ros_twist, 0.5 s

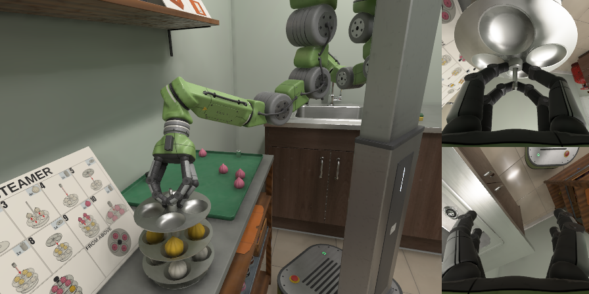R 410 -341 212, 0 0 -100, 0 100 0, 126, tips 18 -74 147, 18 74 147, -18 74 147, -18 -74 147. L 33 761 191, -41 44 -80, -73 -68 0, 17, tips 19 16 145, 18 -17 146, -18 -5 142, -18 5 142. Base. Camera -441 983 490, 74 -58 -33, -63 -78 -5

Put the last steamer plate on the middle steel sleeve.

right_twist: {linear: {x: 0.000, y: 0.000, z: 0.000}, angular: {x: 0.00, y: 0.00, z: 0.00}}
right_gripper: {position: 0.126}
right_thumb: {thumb_x: 0.000, thumb_y: 0.000, thumb_z: 0.000}
right_index: {index_x: 0.000, index_y: 0.000, index_z: 0.000}
right_middle: {middle_x: 0.000, middle_y: 0.000, middle_z: 0.000}
right_ring: {ring_x: 0.000, ring_y: 0.000, ring_z: 0.000}
left_twist: {linear: {x: 0.001, y: 0.001, z: -0.012}, angular: {x: 0.00, y: 0.00, z: 0.00}}
left_gripper: {position: 0.003}
left_thumb: {thumb_x: 0.000, thumb_y: 0.000, thumb_z: 0.000}
left_index: {index_x: 0.002, index_y: 0.002, index_z: -0.002}
left_middle: {middle_x: 0.000, middle_y: 0.000, middle_z: 0.000}
left_ring: {ring_x: 0.000, ring_y: 0.000, ring_z: 0.000}
cmd_vel: {linear: {x: 0.000, y: 0.000}, angular: {z: 0.000}}
